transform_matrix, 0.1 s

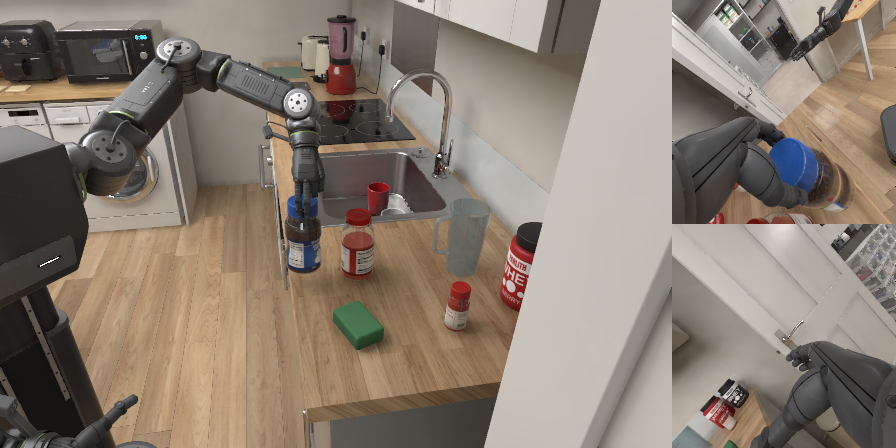R 449 -7 140, 23 97 -1, 97 -23 0, 81, tips 12 -16 101, 18 94 102, 3 95 103, -10 95 100, -24 92 83. L 311 484 212, 0 -1 -100, -68 73 -1, 58, tips 12 -5 105, 21 -75 105, 6 -75 105, -8 -36 47, -18 -35 43. Camera 875 -181 680, -50 70 -51, 81 58 0
right matrix: 0.004 0.973 0.230 0.449 0.007 -0.230 0.973 -0.007 1.000 -0.002 -0.008 0.140; gripper: 0.081; thumb: 0.012 -0.016 0.101; index: 0.018 0.094 0.102; middle: 0.003 0.095 0.103; ring: -0.010 0.095 0.100; little: -0.024 0.092 0.083
left matrix: -0.730 -0.684 0.002 0.311 -0.684 0.730 -0.007 0.484 0.003 -0.007 -1.000 0.212; gripper: 0.058; thumb: 0.012 -0.005 0.105; index: 0.021 -0.075 0.105; middle: 0.006 -0.075 0.105; ring: -0.008 -0.036 0.047; little: -0.018 -0.035 0.043

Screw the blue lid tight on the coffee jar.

right matrix: -0.003 0.951 0.310 0.444 0.004 -0.310 0.951 -0.018 1.000 0.005 -0.003 0.140; thumb: 0.013 -0.015 0.101; middle: 0.003 0.096 0.102; ring: -0.011 0.096 0.099; little: -0.024 0.093 0.083
left matrix: -0.565 -0.825 0.001 0.292 -0.825 0.565 -0.005 0.525 0.003 -0.004 -1.000 0.212; gripper: 0.042; thumb: 0.015 -0.043 0.097; index: 0.018 -0.056 0.104; middle: 0.006 -0.057 0.101; ring: -0.009 -0.035 0.047; little: -0.018 -0.034 0.044
